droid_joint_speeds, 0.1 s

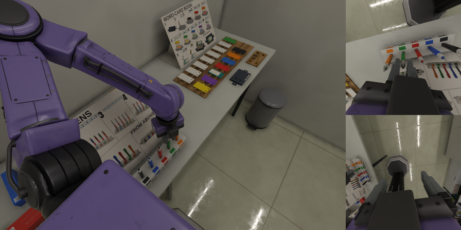R joints 170 39 42 112 -2 -107 80, 380 -188 416, 0 0 -100, 0 -100 0, 94. L joints 146 56 24 141 -64 -70 -32, 335 227 130, 0 0 -100, -89 46 0, 21. Torso joints 765. Base. Head 36 54. Camera 109 43 671, 47 35 -81, 59 -81 0

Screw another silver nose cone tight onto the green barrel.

[0.00, 0.00, 0.00, 0.00, 0.00, 0.00, 0.00, 0.00, 0.22, -0.35, -0.24, 0.00, 0.08, 0.41, 1.98, 0.77, 0.001, 0.000, 0.000, 0.00, 0.00, 0.00]
